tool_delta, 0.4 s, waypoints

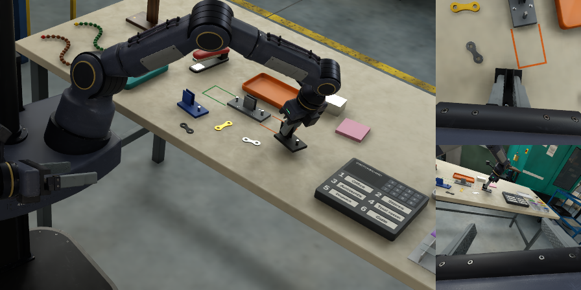R -164 875 1056, 85 18 50, 52 -44 -73, 110. L 311 1057 1530, -21 93 31, 82 0 58, 14. Camera 1111, 7 59 80, 99 -12 0

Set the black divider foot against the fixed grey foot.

R500500500 L511507491487501533486
